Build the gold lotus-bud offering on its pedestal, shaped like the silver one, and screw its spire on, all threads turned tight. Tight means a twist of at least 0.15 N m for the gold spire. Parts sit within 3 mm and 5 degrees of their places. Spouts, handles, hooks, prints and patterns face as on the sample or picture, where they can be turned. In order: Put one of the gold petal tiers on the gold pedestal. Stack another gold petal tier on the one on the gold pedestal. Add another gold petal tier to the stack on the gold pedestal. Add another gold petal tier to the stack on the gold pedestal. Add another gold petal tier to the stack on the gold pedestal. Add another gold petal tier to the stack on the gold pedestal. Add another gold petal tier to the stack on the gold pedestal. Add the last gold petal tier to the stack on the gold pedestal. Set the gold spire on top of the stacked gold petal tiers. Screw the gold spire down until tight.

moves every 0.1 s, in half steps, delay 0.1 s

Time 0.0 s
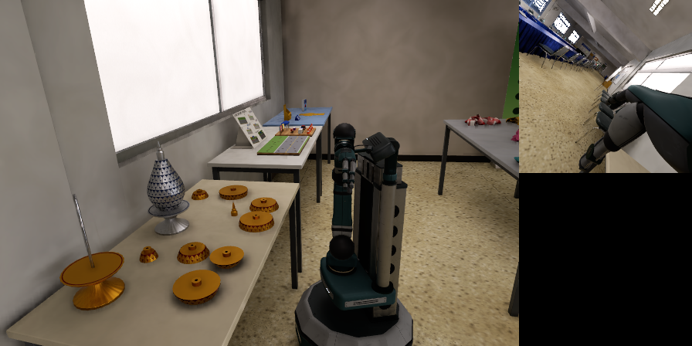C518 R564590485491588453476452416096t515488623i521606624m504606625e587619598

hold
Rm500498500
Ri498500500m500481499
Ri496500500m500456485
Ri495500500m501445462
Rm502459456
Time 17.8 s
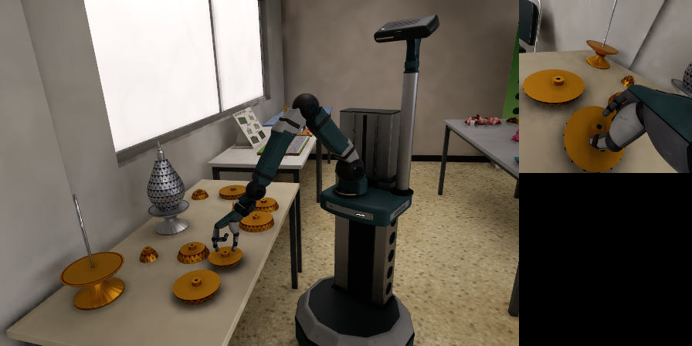C518 R459653510496593463400497505024t515520625i515574626m507544574e539536552

R500518500t500503500i500497500
R500510500t500504500i500494500
R500504500t500503500i500496500
Rt500505500i500494500
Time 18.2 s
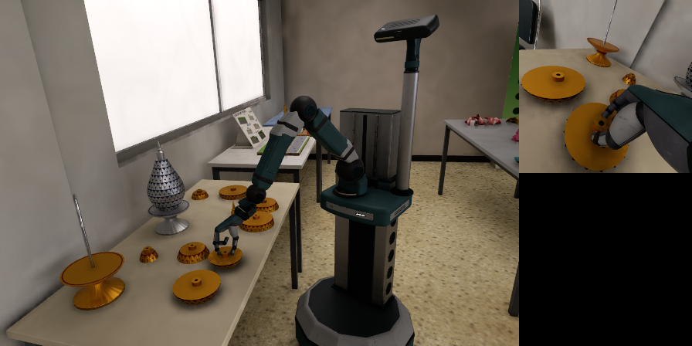C518 R459655510496593463400497505016t515525625i515568626m507544574e538537551

Rt500505500i500499500
hold
Rt500504499i501494499
R500500500t501509497i502487496m500500498
R500490500t501515496i503482495m500500497
R500474500t501514496i502485495m500500497
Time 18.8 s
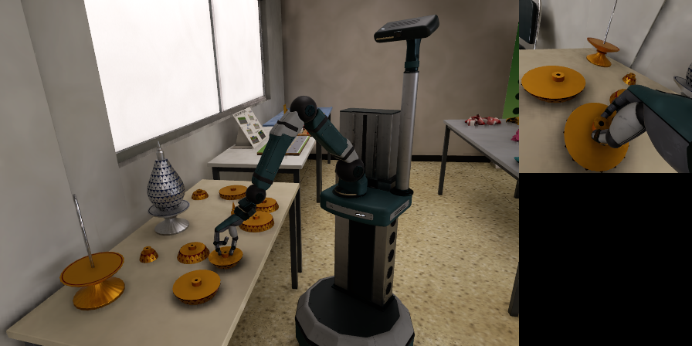C518 R459655509496593463400498505013t515527624i516565625m507544572e538537552

R500460500t500510498i500491498m500500497
R500458500t501507498i500494498m500500497
R500466500t501509498i501492498m500500497
R500480500t501511497i502490497m500500497
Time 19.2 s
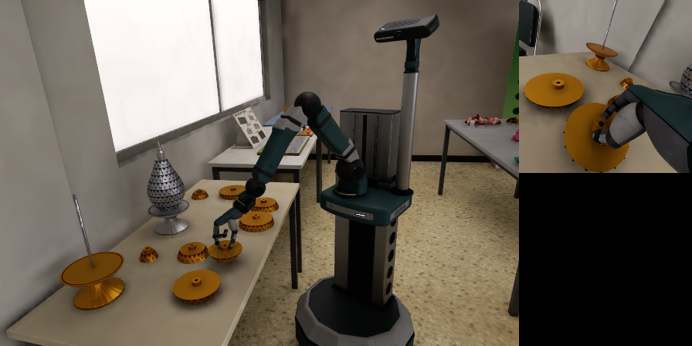C518 R459647510496593463400497505013t515526624i515566625m507544569e543533554

R500490500t501512497i502488497m500500497
Rt501514497i502487497m500500497
Rt501515496i501485496m500500497
hold
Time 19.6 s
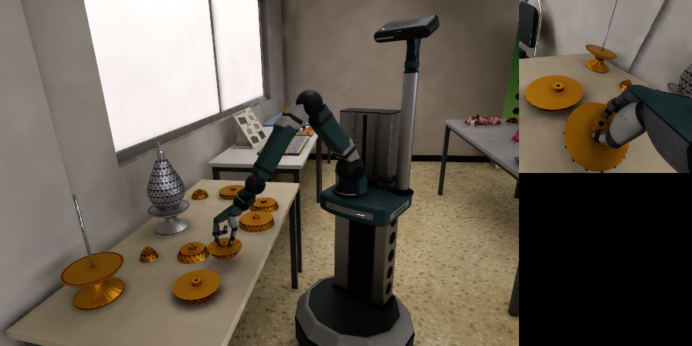C518 R459646510496593463400497505013t515527624i515566625m507544565e543533554

Rt501515496i502484495m500501498
hold
R500498500
R500494500e500494500
R500486500e500486500
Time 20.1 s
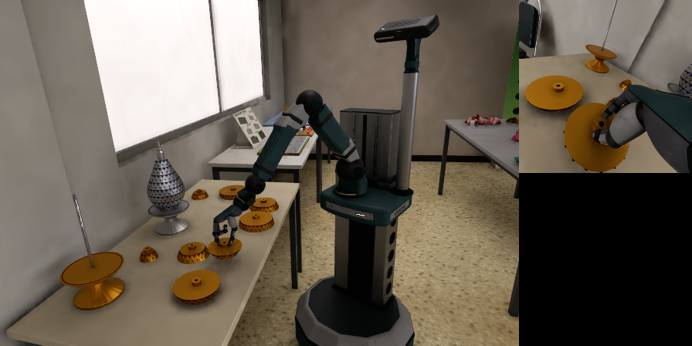C518 R459645510496593463400497505013t515527624i515565625m507545563e543532554

R500476500e500476500
R500468500e500468500
R500460500e500460500
R500454500e502456501
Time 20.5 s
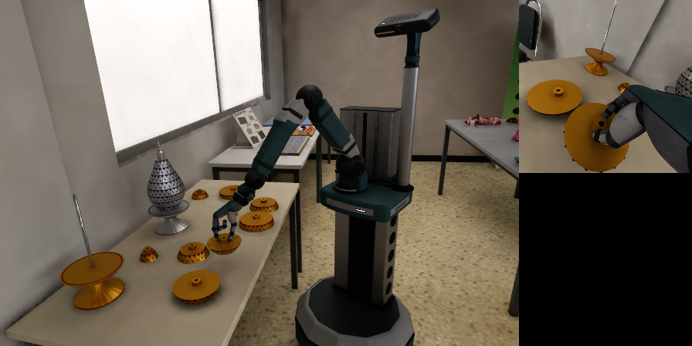C518 R459639509496593463400497505013t515527624i515565625m507545563e544526554

R500446500e505452503
R500450500e504454502
R500452500e502456501
R500458500e500458500
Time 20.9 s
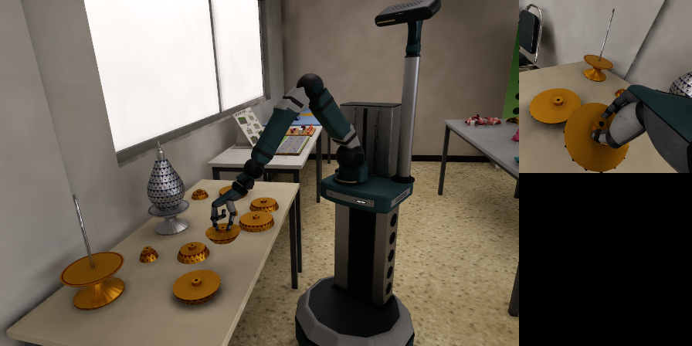C518 R459628510496593463400497505013t515527624i515565625m507545563e544516554

R500458500e500458500
R500460500e498458499
R500458500e500458500
R500456500e502458501
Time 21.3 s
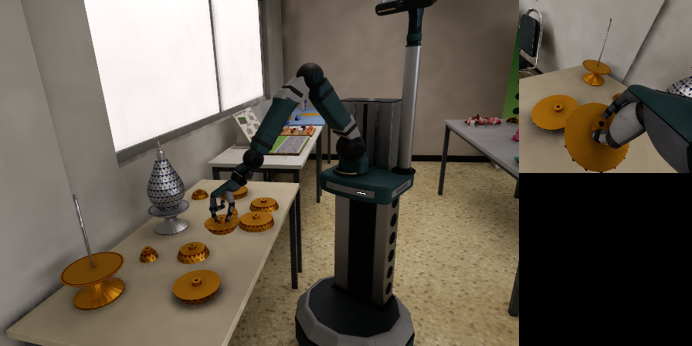C518 R459619510496593463400497505013t515527624i515565625m507545563e544507554

R502456501e502458501
R502460501e500458500
R500462500e498460499
R500462500e498460499
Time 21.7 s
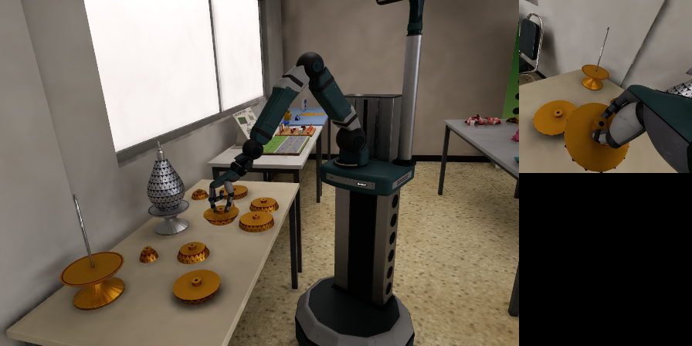C518 R459610510496593463400497505013t515527624i515565625m507545563e544498554

R500456500e500458500
R500456500e500458500
R500456500e500458500
R500458500e500458500
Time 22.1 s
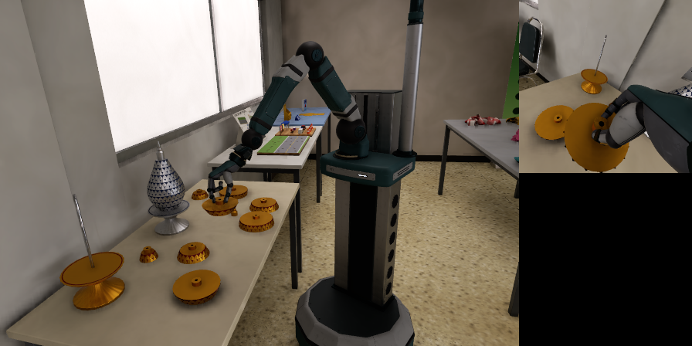C518 R459601510496593463400497505013t515527624i515565625m507545563e544489554

R500458500e500458500
R500460500e498460499
R500460500e498458499
R500456500e500456500
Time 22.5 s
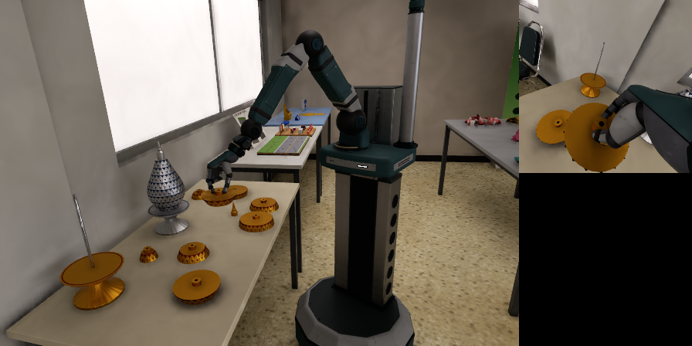C518 R459593510496593463400497505013t515527624i515565625m507545563e544480554

R500454500e502456501
R500456500e502458501
R500458500e500460500
R500460500e498460499
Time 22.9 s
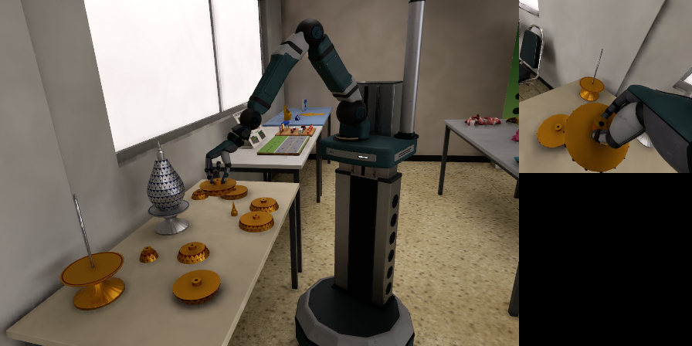C518 R459583510496593463400497505013t515527624i515565625m507545563e544471554

R500460500e498458499
R500460500e498458499
R500462500e498460499
R500468500e495462497
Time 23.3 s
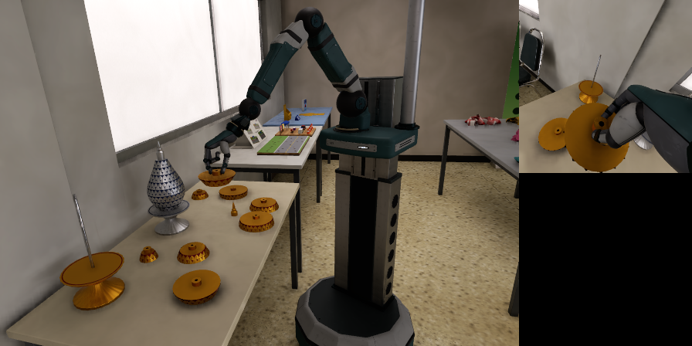C518 R459575510496593463400497505013t515527624i515565625m507545563e544463554

R500476500e495472497
R500486500e498484499
hold
hold
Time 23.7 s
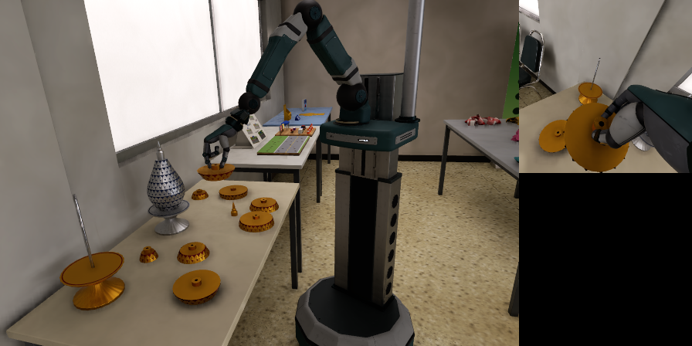C518 R459572510496593463400497505013t515527624i515565625m507545563e543459554

hold
B504500502
B514500505
B527500510
B539501515
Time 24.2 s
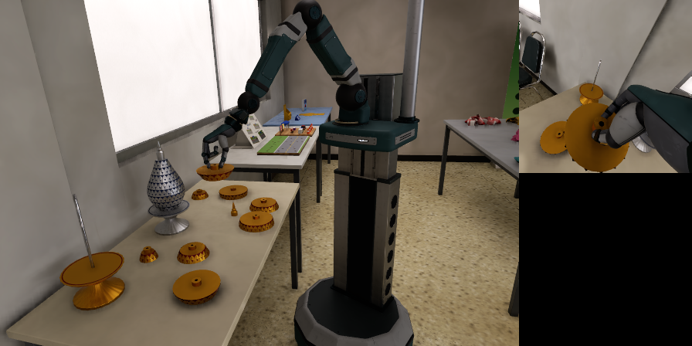C518 R456572504496593462400497504013t515527624i515565625m507545563e540459549

B549501520
B557501522
R501500498 B562501523
B565502525
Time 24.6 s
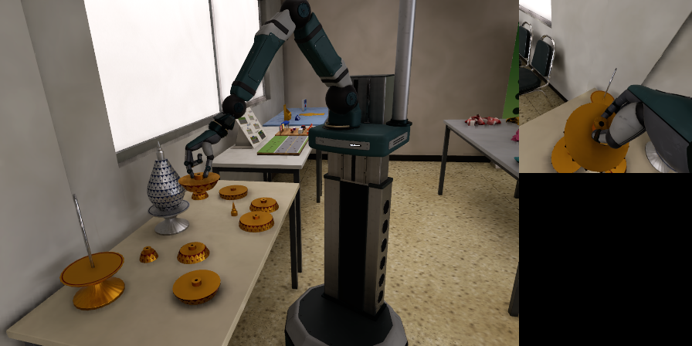C518 R446572478498593462400497497013t515527624i515565625m507545563e527459529

B566502525
B563501523
R500498500 B558501520
R501498503500500500500 B550501520
